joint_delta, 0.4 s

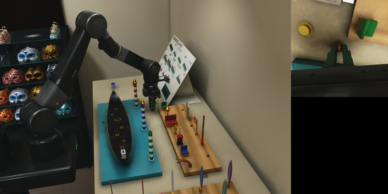R joints -31 51 77 0 53 17, 572 234 25, 0 0 -100, 26 -97 0, 12. Torso joints 477. Base. Camera 353 -1007 805, 13 86 -50, 98 -18 -5

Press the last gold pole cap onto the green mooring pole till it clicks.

R507479501500520493488
